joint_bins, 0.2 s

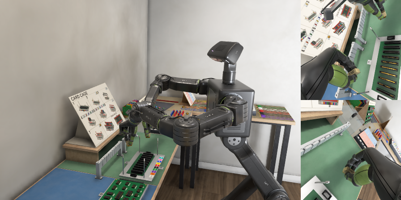R joints 95 16 -109 93 -90 110 -18, 436 -126 104, -12 0 -99, 3 -100 0, 7, tips 16 36 124, 25 58 125, 6 58 125, -10 43 56, -22 42 51. L joints 84 44 -84 101 82 -55 -6, 523 105 157, 11 6 -99, -49 87 0, 7, tips 14 -31 124, 23 -53 126, 6 -53 125, -10 -42 56, -22 -42 50. Torso joints 407. Base. Camera 401 1323 702, 1 -97 -26, -100 -2 2

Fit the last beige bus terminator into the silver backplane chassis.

128 128 128 128 128 128 128 0 128 128 128 128 128 128 128 128 128 128 128 128 128 128 128 128 127 128 128 128 127 128 0 128 128 128 128 128 128 128 128 128 128 128 128 128 128 128 128 128 128 128
